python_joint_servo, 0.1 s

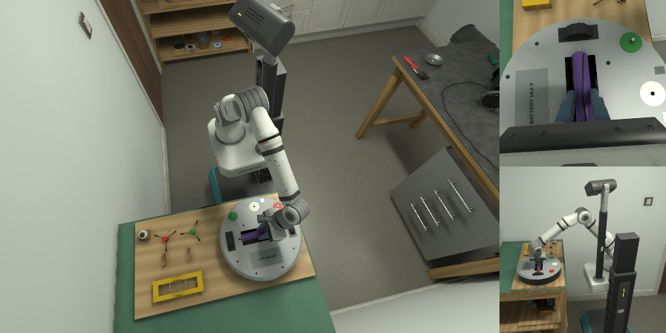R joints -98 35 89 148 -67 119, 88 573 970, 49 -5 -87, -9 -100 0, 24. Torso joints 464. Base. Camera 189 784 1930, -14 -46 -88, -95 30 -1
arm.servo_j([-1.711, 0.615, 1.550, 2.590, -1.171, 2.072])
arm.gripper.move(0.024)
torso.move(0.464)
base.move(0.000, 0.000, 0.000)

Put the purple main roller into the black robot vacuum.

arm.servo_j([-1.711, 0.623, 1.550, 2.588, -1.162, 2.076])
arm.gripper.move(0.000)
